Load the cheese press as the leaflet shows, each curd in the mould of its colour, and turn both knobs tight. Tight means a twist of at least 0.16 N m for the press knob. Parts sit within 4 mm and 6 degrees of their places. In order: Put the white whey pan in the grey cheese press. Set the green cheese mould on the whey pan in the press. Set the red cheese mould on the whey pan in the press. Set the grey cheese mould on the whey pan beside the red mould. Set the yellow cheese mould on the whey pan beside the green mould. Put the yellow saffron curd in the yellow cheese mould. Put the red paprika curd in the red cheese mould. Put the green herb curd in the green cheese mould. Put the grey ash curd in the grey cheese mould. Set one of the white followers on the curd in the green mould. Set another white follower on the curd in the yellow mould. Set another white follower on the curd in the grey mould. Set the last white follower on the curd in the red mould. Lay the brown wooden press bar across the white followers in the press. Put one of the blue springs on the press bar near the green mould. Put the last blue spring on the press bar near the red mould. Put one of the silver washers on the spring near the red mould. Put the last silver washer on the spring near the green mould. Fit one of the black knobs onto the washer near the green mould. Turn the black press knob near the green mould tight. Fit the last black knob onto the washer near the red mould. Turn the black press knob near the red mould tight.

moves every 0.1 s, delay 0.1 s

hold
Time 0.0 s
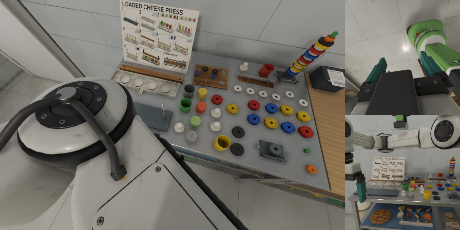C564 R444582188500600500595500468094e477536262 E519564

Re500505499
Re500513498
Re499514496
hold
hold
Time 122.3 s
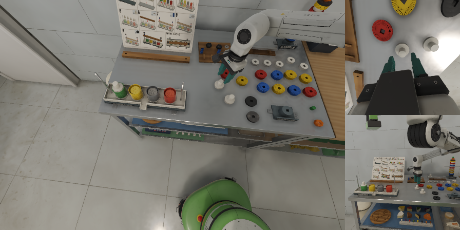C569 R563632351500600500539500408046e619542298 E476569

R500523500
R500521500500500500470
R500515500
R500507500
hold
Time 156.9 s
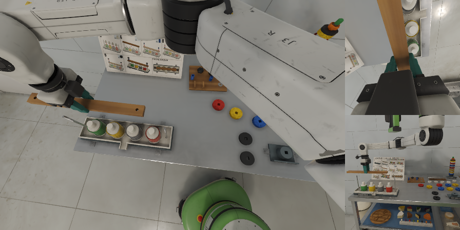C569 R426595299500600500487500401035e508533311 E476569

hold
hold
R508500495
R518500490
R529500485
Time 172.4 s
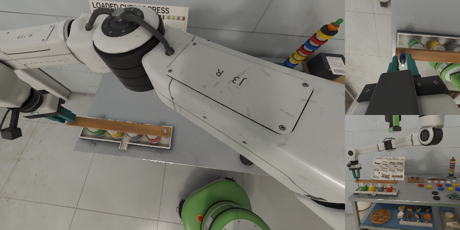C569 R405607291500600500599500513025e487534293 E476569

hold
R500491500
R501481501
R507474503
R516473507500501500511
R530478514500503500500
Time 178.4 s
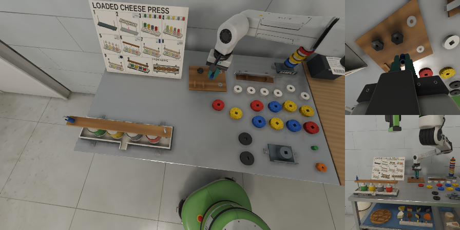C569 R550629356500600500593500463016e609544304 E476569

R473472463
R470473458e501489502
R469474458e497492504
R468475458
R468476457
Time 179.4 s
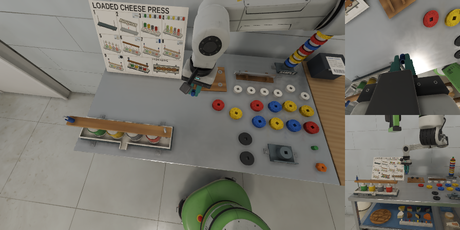C569 R517601312500600500593500462016e599531313 E476569

R468476458e463497517
R469477458
R469477458
R469481458
R471485461
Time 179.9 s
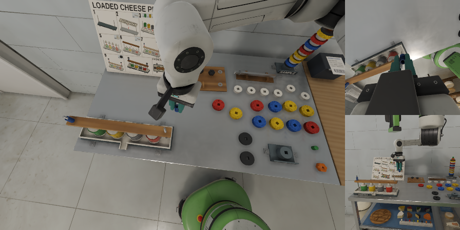C569 R502590292500600500593500462016e582529321 E476569

R478495470
R486503481
R494505491
R498502497
hold
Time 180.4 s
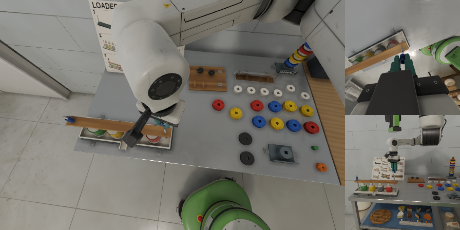C569 R494589281500600500593500462016e564528324 E476569

hold
R499505498
R499510497
R499513497
R499512498
R499510499
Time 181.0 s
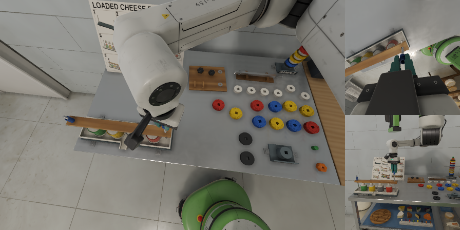C569 R494592280500600500593500462016e564530324 E476569

R500508500
R500506500
R500506500
hold
hold
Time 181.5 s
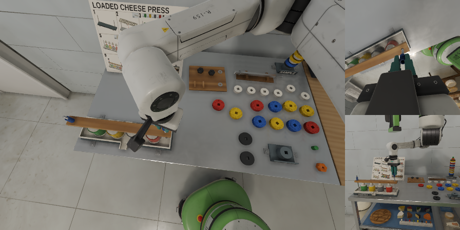C569 R493597280500600500593500462016e563533324 E476569

hold
R500506500e501507499
R500513500e501512498
R501519500
R501520500
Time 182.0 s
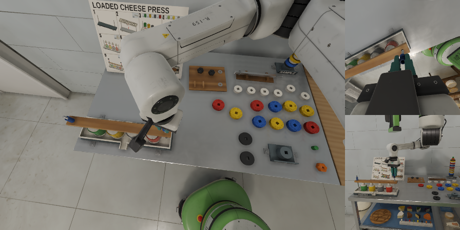C569 R493600280500600500593500462016e564536323 E476569

R500517499
R500511499500500500510
R500504500500500500509
hold
hold
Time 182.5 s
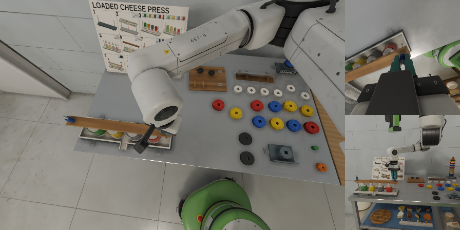C569 R493607280500600500593500463016e564540322 E476569

R500500500
hold
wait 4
R500491500
R501481501500501500500
R504470505
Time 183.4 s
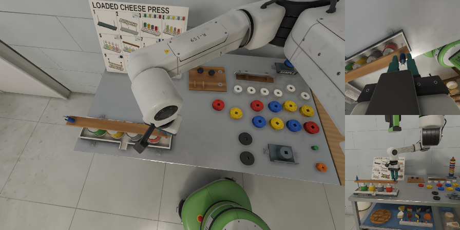C569 R493606280500600500593500462025e564539323 E476569

R510464512500502500507
R520469524500504500500
R529479536500506500500e550486492
R533489542500506500500
R534495543500506500500
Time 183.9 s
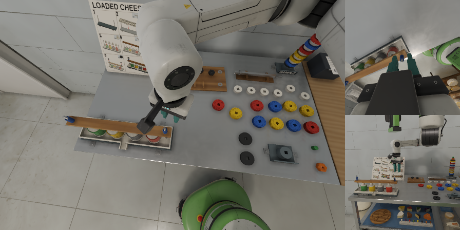C569 R501591290500600500590500457031e577529322 E476569

R535498544500506500500
R535499544500506500500
R535500543500506500500
R534500543501506499500
R535500544501506499500e527499483
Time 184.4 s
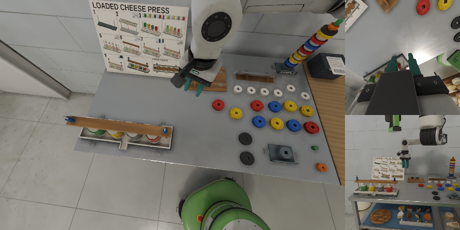C569 R519590312499600499585500448032e602526312 E476569

R535500544500506500500
R535500543500506500500
R534499543501506500500
R534499543501506500500
R535499544500506500500
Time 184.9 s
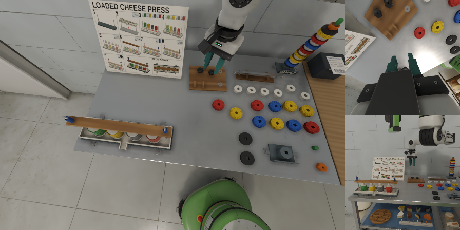C569 R537590335500600500579500439032e614525304 E476569

R535500544500506500500
R534502543500506500500
R533508541501506500500
R530516539501506499500
R526527534501505499500
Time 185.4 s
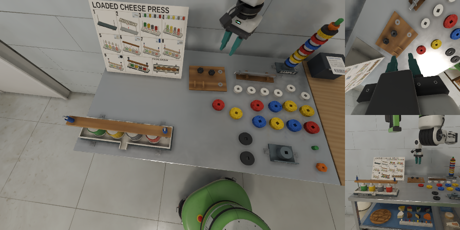C569 R556591357499600500572500430032e617525302 E476569

R521535527500505500500
R516542519500505500500
R510545514501505500500
R505546509501505500500
R504544505501505500500
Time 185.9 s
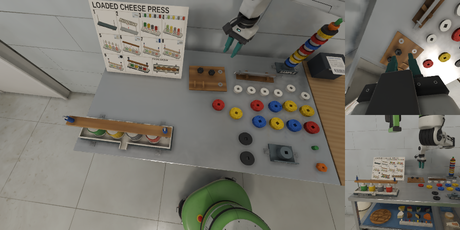C569 R566609370499600499565500424032e613535304 E476569

R502536502e492523500
R500525500e494516500
R499513500e496508501
R500504500e499503500
hold
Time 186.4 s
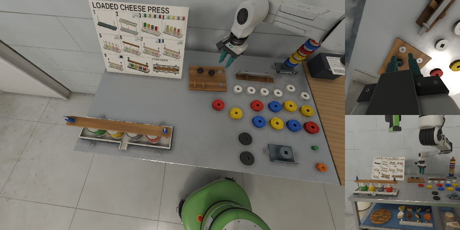C569 R567626372500600500562500421032e609545304 E476569

hold
hold
R500506500
R500513500
R500523499
R500528499
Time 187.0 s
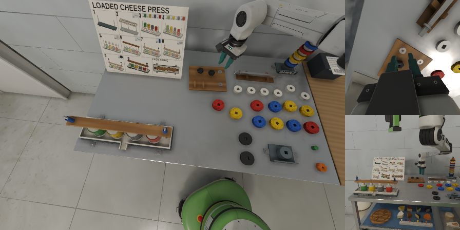C569 R567629372499600500562500421032e608546304 E476569

R500524499
R500517500
R501511500500501499500
R500509500
R500505500500500500500
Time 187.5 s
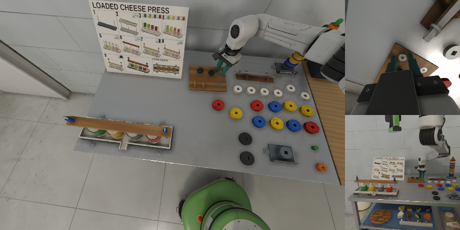C569 R568640372500600500561500421032e605552304 E476569

hold
hold
R500500500500500500485
hold
hold
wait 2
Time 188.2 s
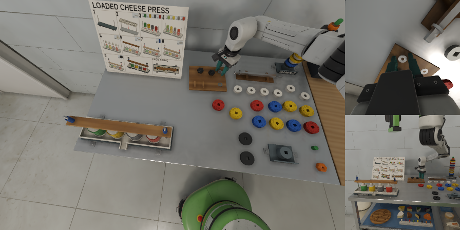C569 R568641372500600500561500421030e605552304 E476569

hold
hold
R500500499500500500494
hold
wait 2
R500493500
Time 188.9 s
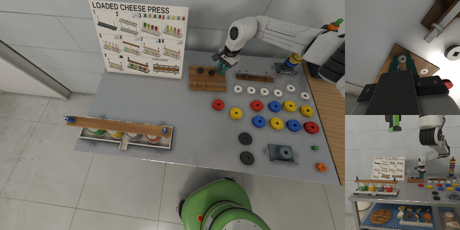C569 R568641372500600500561500421022e605552304 E476569

R499485499
R493477492
R485475481
R477474471
R472476464
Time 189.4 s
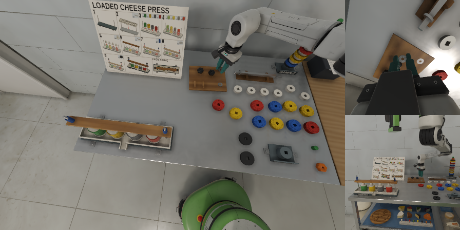C569 R562630365500600501561500421022e610546302 E476569

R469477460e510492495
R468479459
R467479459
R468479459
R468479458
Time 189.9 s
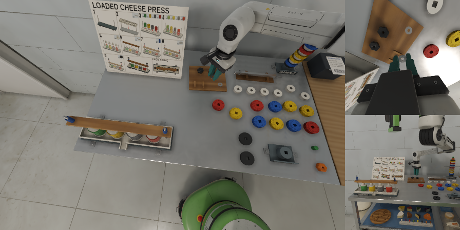C569 R547620346500600501561500421022e614543301 E476569

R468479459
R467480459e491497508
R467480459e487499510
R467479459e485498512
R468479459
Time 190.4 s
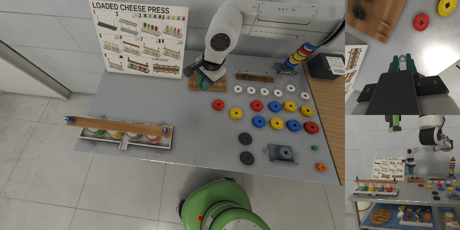C569 R530609325500600500561500421021e610539305 E476569

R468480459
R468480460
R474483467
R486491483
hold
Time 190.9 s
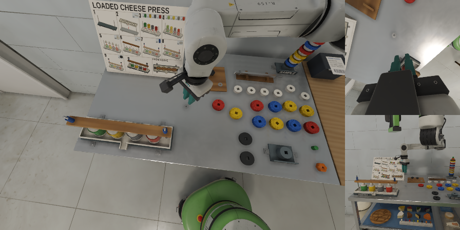C569 R515599306500600500561500421016e598537313 E476569

R500500500
R500500500500500500500
R501505504
R501514509500500500516
R502526516
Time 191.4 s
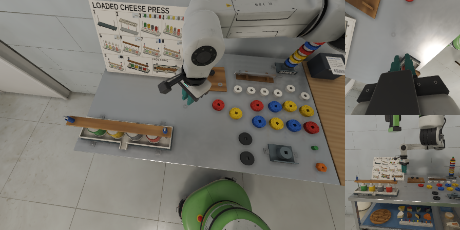C569 R515601307500600500561500421016e597537314 E476569

R503538523
R504545526
R504547524
R503540517e499521494
R502530510e499519494
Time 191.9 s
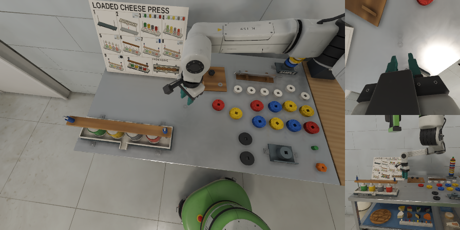C569 R516624319500600500561500421032e597548311 E476569

R501517504e499510497
hold
R500500500
R500499500
hold
R500501500
R500507500
